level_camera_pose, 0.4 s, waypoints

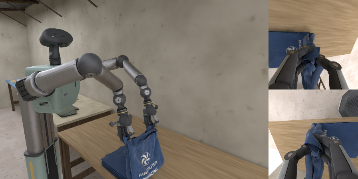R -29 506 850, 22 95 -22, -69 31 66, 6, tips 0 -9 143, 23 8 145, 0 15 147, -23 5 144. L 128 505 1003, 22 95 -23, 68 -32 -67, 6, tips 0 7 143, 23 -2 143, 0 -17 148, -23 -9 146. Base. Camera 804, 0 24 97, 100 -1 0
R493626463522595478431531566006t500500500i500500500m500500500r500500500 L532626501522595477568468433006t500500500i500500500m500500500r500500500 B500500500

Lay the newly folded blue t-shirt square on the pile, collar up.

R471653483521596479431529566001t500514492i500494498m500487495r500497499 L510653522521595478568470433000t500485492i500501500m500515495r500508497
